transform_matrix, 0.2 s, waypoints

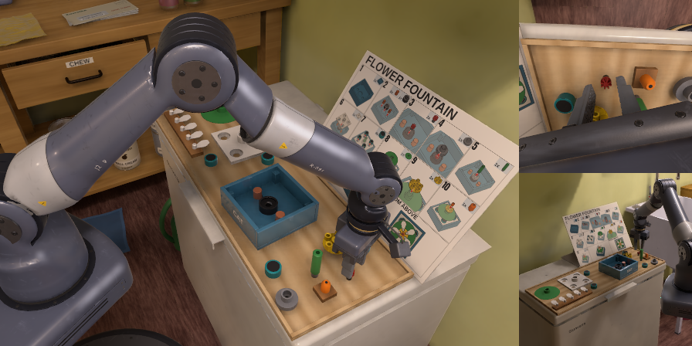R 404 -440 57, -1 0 -100, -99 17 1, 32. Base. Camera -121 -560 746, 63 40 -67, 54 -84 0
matrix: -0.172 -0.985 -0.005 0.404 -0.985 0.171 0.004 -0.440 -0.003 0.006 -1.000 0.057; gripper: 0.032
base: 0.000 0.000 0.000

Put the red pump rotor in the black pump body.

matrix: -0.163 -0.987 -0.004 0.404 -0.987 0.163 0.001 -0.439 0.000 0.004 -1.000 0.050
